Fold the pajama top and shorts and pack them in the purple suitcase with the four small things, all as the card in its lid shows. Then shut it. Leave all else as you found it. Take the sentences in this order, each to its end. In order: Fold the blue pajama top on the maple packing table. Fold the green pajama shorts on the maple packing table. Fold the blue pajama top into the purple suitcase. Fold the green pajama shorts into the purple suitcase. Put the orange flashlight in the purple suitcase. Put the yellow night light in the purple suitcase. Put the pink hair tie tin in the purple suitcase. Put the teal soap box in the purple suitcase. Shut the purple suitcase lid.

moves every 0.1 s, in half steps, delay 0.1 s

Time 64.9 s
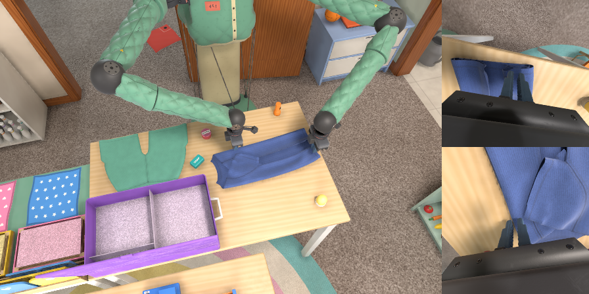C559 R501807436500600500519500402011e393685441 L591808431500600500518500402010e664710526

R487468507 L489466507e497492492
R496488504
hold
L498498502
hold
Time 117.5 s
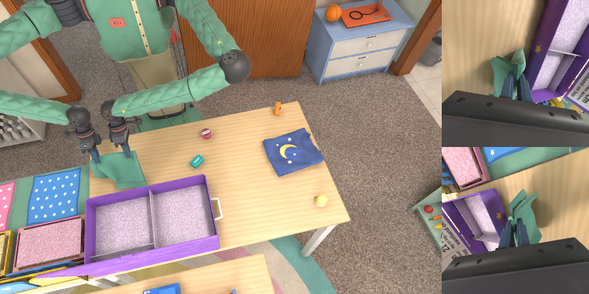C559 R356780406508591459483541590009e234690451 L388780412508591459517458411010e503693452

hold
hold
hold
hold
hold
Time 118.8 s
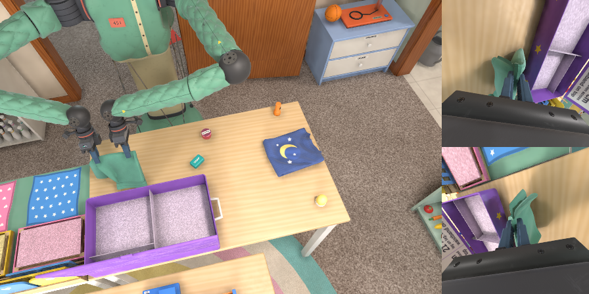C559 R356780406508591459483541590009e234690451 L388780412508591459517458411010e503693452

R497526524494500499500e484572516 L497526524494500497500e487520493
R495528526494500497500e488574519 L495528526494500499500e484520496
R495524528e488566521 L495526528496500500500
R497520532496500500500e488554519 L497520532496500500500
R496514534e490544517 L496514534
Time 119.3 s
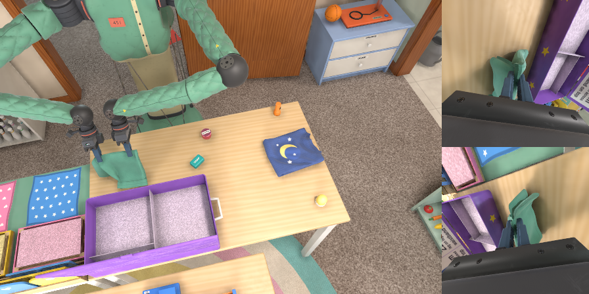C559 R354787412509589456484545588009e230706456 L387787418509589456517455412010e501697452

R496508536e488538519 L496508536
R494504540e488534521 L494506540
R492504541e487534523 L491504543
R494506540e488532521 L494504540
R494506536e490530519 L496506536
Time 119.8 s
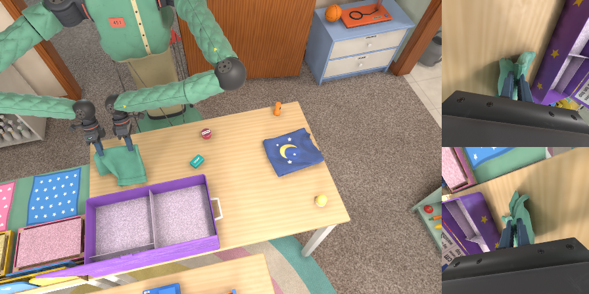C559 R353790422509589455484546587009e226716462 L385790428509589455517454413010e499700451

R497502524 L498504522
hold
hold
L504496502
hold
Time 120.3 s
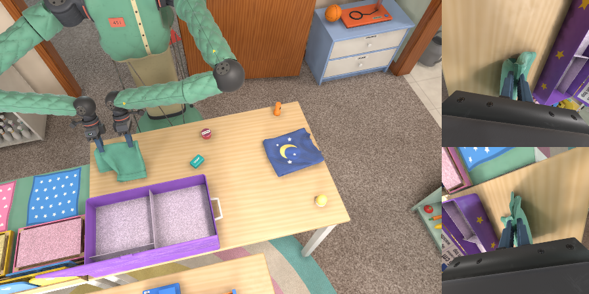C559 R352791427509589455484546587009e224719465 L384791433509589455517454413010e498702451

hold
hold
hold
R498508522504500500500 L498508522504500500500
R494518540506500501500e494522515 L494518540506500501500
R493526548506500501500e494530519 L493526548508500501500
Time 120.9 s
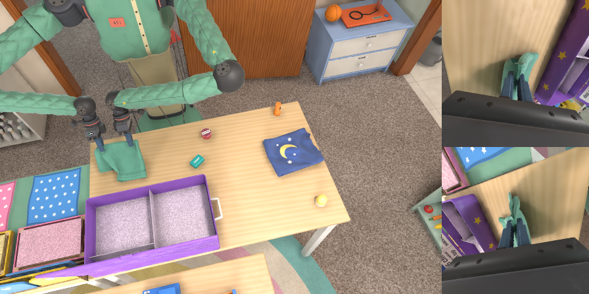C559 R351793429509590457483544588009e224720465 L383793435509590457517456412010e498702451

R493530546508500503500e494530515 L493530546508500501500
R494536542508500503500e496532516 L494536542506500501500
R494540538506500501500e496532520 L494540538506500503500
R494540534504500500500e496528518 L494542534506500503500
R497538530504500500500e498526514 L497540530504500500500
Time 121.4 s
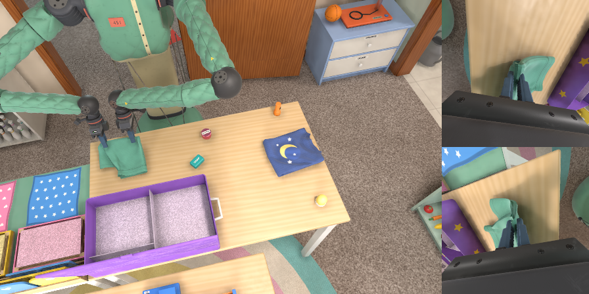C559 R349803440508592462483539591009e222728471 L381803446508592462517462409010e495711451

R497534524e500528514 L497534524
R498528518e500526514 L498528518
R499520514 L499520514
R501512508 L501512508
R501504506 L502504504
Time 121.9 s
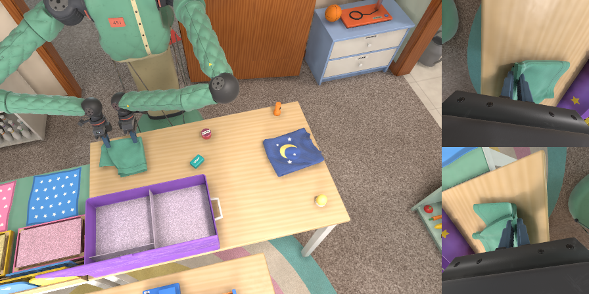C559 R348811445508593464483537591009e222735475 L380811451508593463517463409010e493718451

hold
hold
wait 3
R502498502500500502505 L502498504500500500510
L502500504500500500504
R502498502500500500500
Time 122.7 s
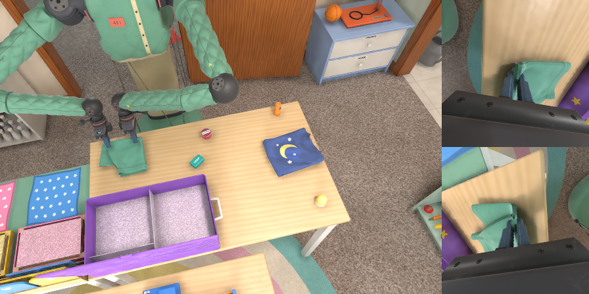C559 R348812445507593464482537591014e222735475 L380812452508593463517463409010e493719451

hold
hold
hold
hold
hold
hold
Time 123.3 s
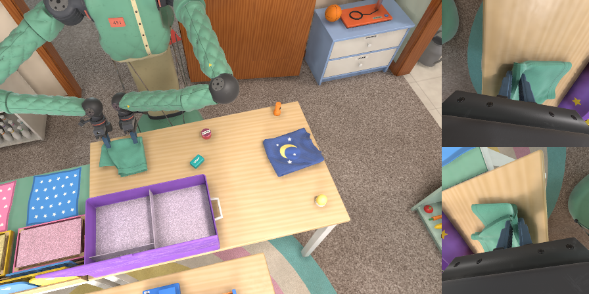C559 R348812445507593464483537591014e222735475 L380812452508593464517463409014e493719451

hold
R500496504500500500510 L500496504500500500510
R499496506 L499496506
R501496508500500500518 L501494508502500502518
R501494508502500500500 L501494508
R501492508504500500500 L501494506502500500500
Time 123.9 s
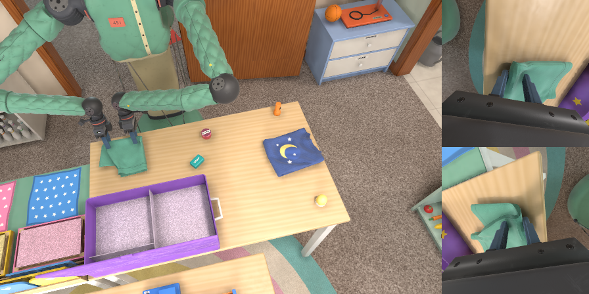C559 R348812446508593464483537591032e222735475 L380811452507593464518464408032e493719451

R499494506 L499496506
R499494506502500502500 L499494508502500500500
R499488512504500502500 L499486512506500501500
R498476516508500501500 L498476514508500503500
R498466516512500503500 L498468516512500503500
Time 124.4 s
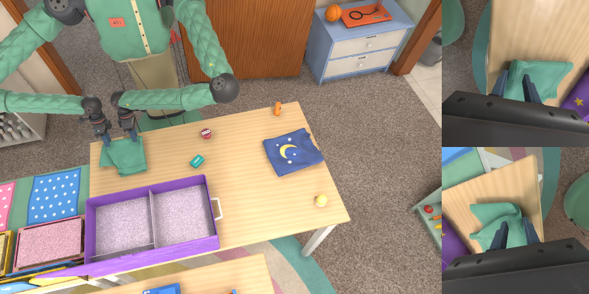C559 R348810448507594468482533593032e222734475 L380810454507594468518467407032e493719451

R499458514514500503500 L500458514516500504500
R501450508516500504500 L501448508516500504500e516470502
R502440498520500504500 L500440500518500504500e516460500
R503428488524500505500 L503428490524500505500e524458505
R504432484522500504500 L504432484522500504500
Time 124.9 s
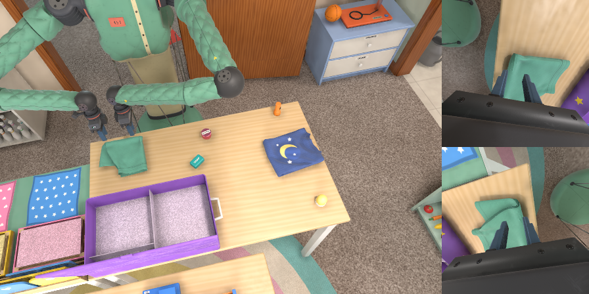C559 R347796450504598483481518597032e221729472 L379796456504598483518482403032e497712452

R505460492512500503500 L503462490
L502490500
L502496504500500500500
hold
B500501500
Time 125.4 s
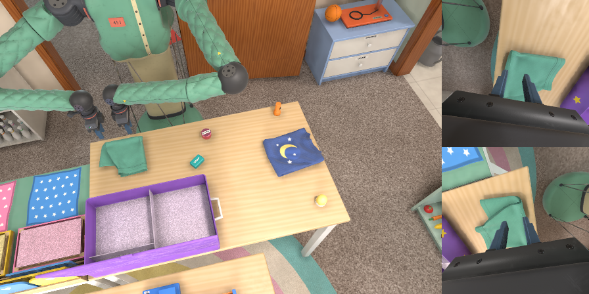C559 R348790448502599490481510598032e223725469 L380789454502599490519490402032e501707453

B501509500
B501522499
B501535498
B502545499
B503553499
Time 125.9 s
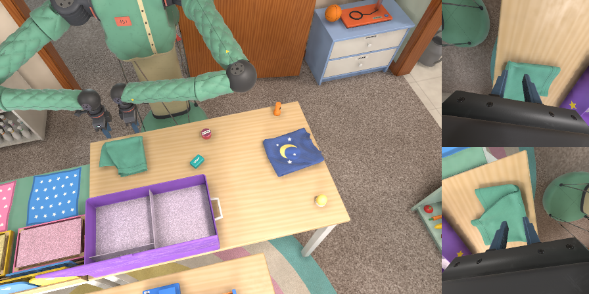C559 R358790450502600490482510598032e232725470 L391790456502599490518490402032e511707454

B503560499
B503563499
B503561499
L498498502 B503555499
B502548500
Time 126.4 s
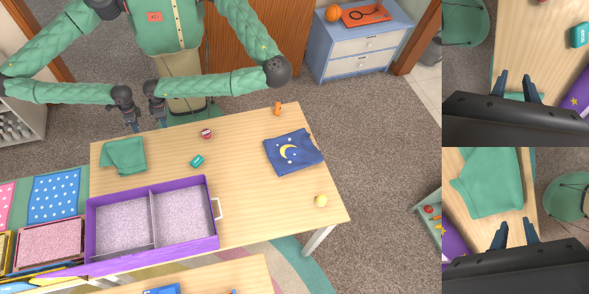C559 R391790455502599490482510598032e262725476 L423790460502599490518490402032e541707458

B502540500
L498498502 B501529500
B500514500
hold
hold
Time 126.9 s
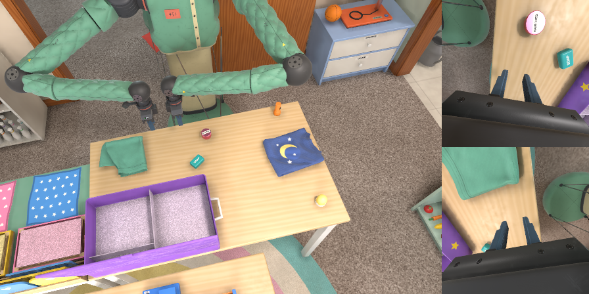C559 R406790457502599490482510598032e280725480 L438790463502599490518490402032e558707460

hold
hold
hold
hold
hold
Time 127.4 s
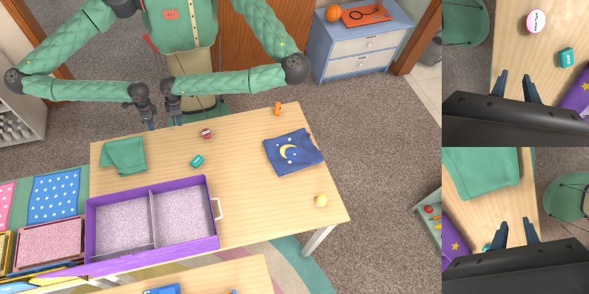C559 R405790457502599490482510598032e281725479 L438790463502599490518490402032e559707461

hold
R502498500500498500500 L502496502500498500500
R519494490500490500500 L520494504500488500500
R538490480500480500503 L538492506500480500503
R553490475500474502500 L548492505500476502500
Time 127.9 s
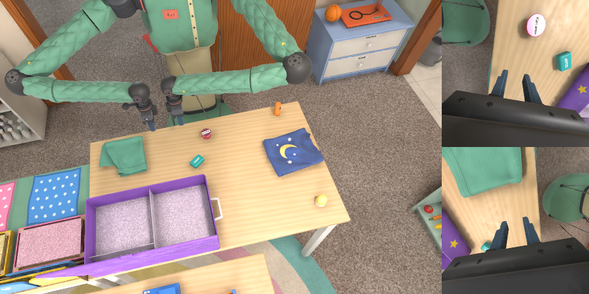C559 R408789455503599490477510597032e282725478 L440789463503599490524490403032e560707461

R555492475500474502504 L548492503500474502500
R559492474500474500500 L550492503500474500500
R561494474500476500500e553510451 L552494501500474498500
R571494469498474500500e566510444 L558496500500474500500
R580494468498472500503e572512443 L564496498500474500504
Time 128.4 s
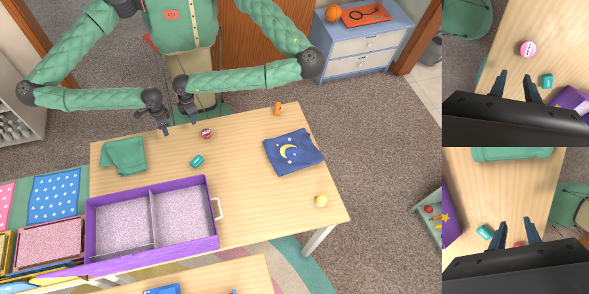C559 R424788447504600492454509588036e295729465 L454788463505600491547490412035e573708468

R586496468500472500500e578514443 L571496497500472500500
R592496467500472500500e586514444 L575496493500472500506
R596496467500474500500e590512447 L575496491500472500500
R602494466498472498504e596508447 L577496492500472500500
R602496466498472498500 L577498492500472500500
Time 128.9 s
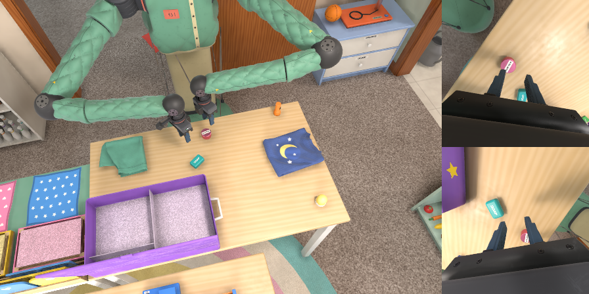C559 R448788437506600493432509573043e317732449 L474788460506600493568491427041e590707480

R602496466500472500500 L577496492498470498503e555490552
R602496468500470500500 L575496491498470498500
R602496468498470500503 L571496489500470500500
R599496470498470500500 L567498489500470500500
R597496471498470498500 L563498490500470500504
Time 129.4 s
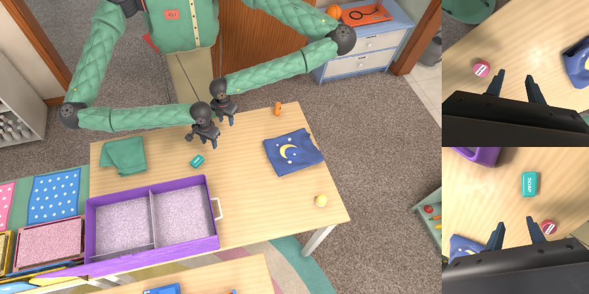C559 R476788427508600495415509551046e344733437 L494787457508600495586490449044e605705495

R599500474500466498500e601494476 L561500490500466500500
R601502474500464498505 L561502488500464500503e526500539
R603502474498464498500 L560504486500464498500e525500535
R603506476498464498500 L560504486500464498500e523502534
R603508478498464500500 L558506484500464500500e521506534
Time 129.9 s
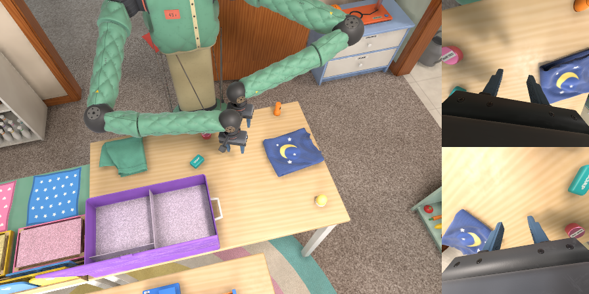C559 R505789419509600498403510520051e371731431 L512789453510600498597490480051e615704508

R598508480498464500504 L556510483500464500504e517508530
R596510483500464498500 L554512483500464500500e514508525
R588512485500468498500 L550512483500466500500e514504523
R580512488498470498500 L546512482498472500500e508510519
R569514491498476498500 L540514486498476498500e509508515
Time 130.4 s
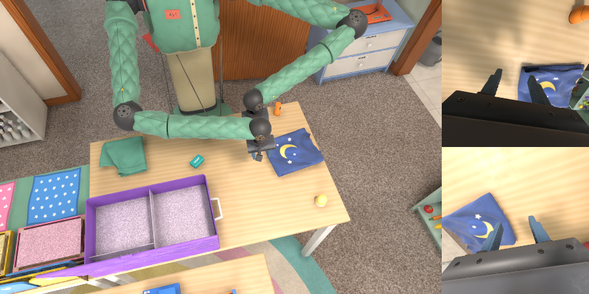C559 R532792413509600502401509488055e399729431 L527792448509600501599491513055e621705517

R559516494498480498500 L535514487500480498500e503510508
R547516495498484500500 L529516489500484500500
R539522496498488500500 L525522490500488500500
R532528499500490498500 L521528492500490500500
R526532499500492498500 L519532494498492500500
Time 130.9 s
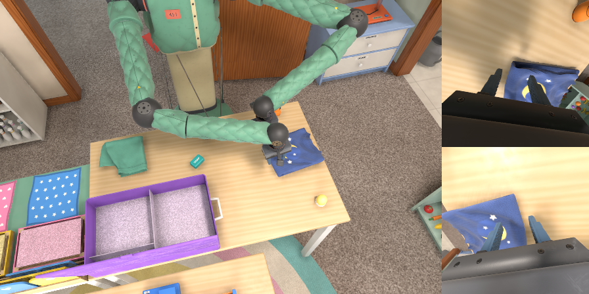C559 R547799411509600503405509471055e416730434 L536798444509600503595490528055e623707521

R520530498498494500500 L515530495498494498500
R510518501 L506518499500496500500
L500504500
R498496502
hold
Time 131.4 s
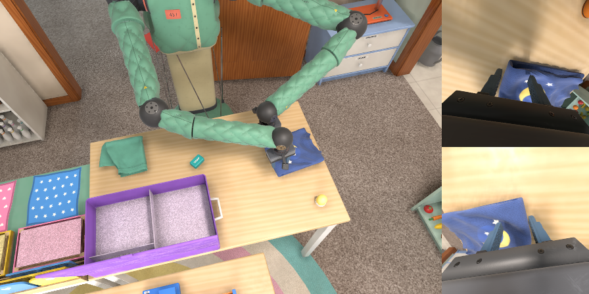C559 R550804411509600503406509468055e422733437 L539804443509600503594491533055e623710522

hold
hold
R497512494 L503512494
R497526486 L505526488
R497530490 L503532490e490512483
R496526498 L500530498
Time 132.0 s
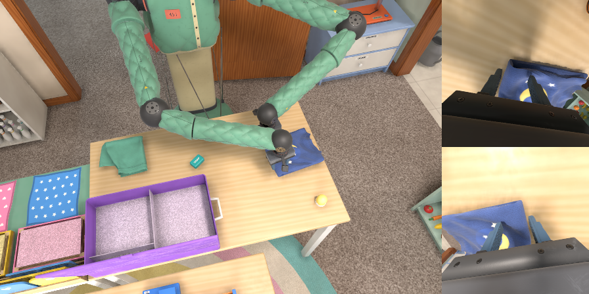C559 R550807409509600503406510468055e423734437 L540807442509600503594491532055e622711522

R496522502 L498522502
R498518502 L498518504
R498516502 L498516502
R498514502 L498514502
hold
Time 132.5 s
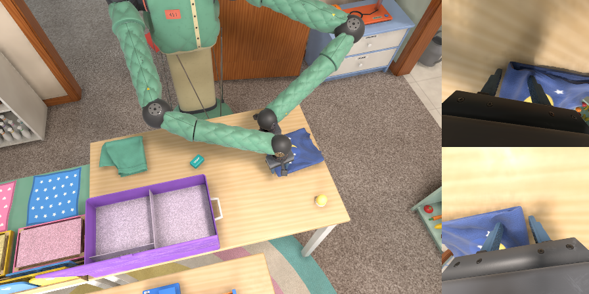C559 R550814408509600503406510468055e424737439 L541814441509600503594491532055e621714520

R498502502500500500495 L498502502500500500495
R500502502 L500502502
R504500504500500500489 L504502502500500500489
R504500504 L506502503
R504502504500500500494 L504502504500500500493
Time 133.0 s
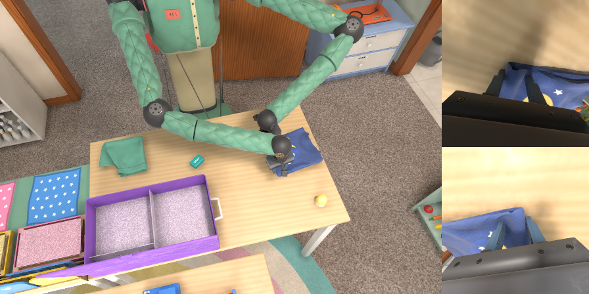C559 R551815409510599503406510468044e425738439 L541815441510599503594490532044e621714520

R506502505 L506502505
R504502504500500502494 L506502505498500502494
R506500505 L506502505
R506502505500500500494 L506502505500500500494
R506502505 L506502505
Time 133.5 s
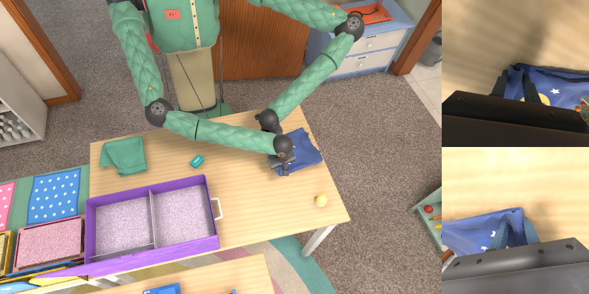C559 R552815409509600503406510468032e426738440 L542815442509600503594490532031e622714522

R504502504500500500493 L506504505500500500494
R506502505 L508504505
R504502504500500502494 L506504505500500502493
R506502505 L507504507
R504504504 L505504507
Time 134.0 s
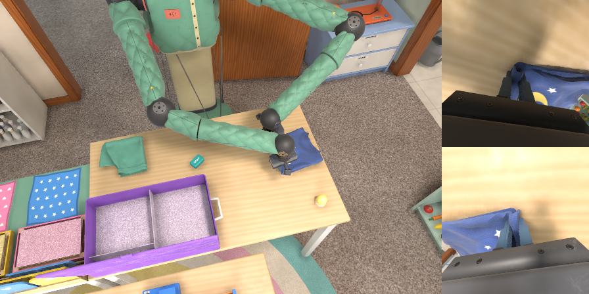C559 R554815410509599503406510467015e428738440 L544815442509600503594490532015e623714523

R502504504500500500494 L504504504500500500494
hold
hold
hold
R500504502500500500495 L500504504500500500495
R500504502500500500495
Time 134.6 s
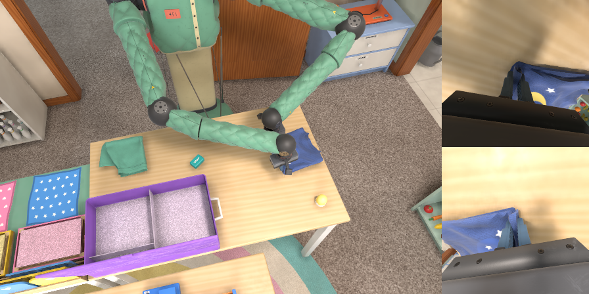C559 R555815410509600503406510468011e429738441 L545815442509600502594491532010e623713524

R498504502 L500504504502500500495
hold
hold
L498504504500500500500
hold
hold
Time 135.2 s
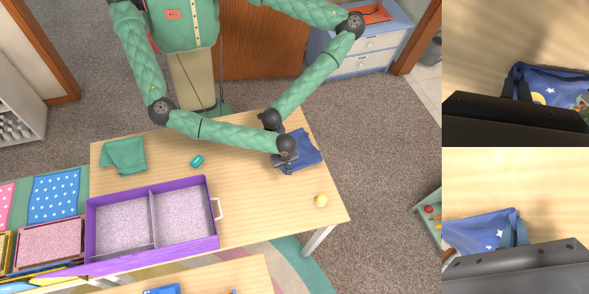C559 R555815410509599504406510468009e429738441 L545815442509600503594490532009e623713524

R502492502 L502494504
R506480505 L506482505
R510472505 L509470507
R509462507 L509460507e505482507
R511452507 L511454509
R515446508 L513450509
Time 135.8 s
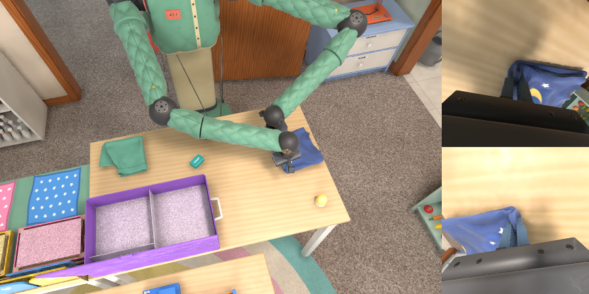C559 R557810411509600504406510468008e430735440 L548810443509600503594490532009e625711527

R519442508 L517444508
R519440508 L519440510
R517436508 L519438510
R515436508 L515436508e509474515
R512434505 L511434507
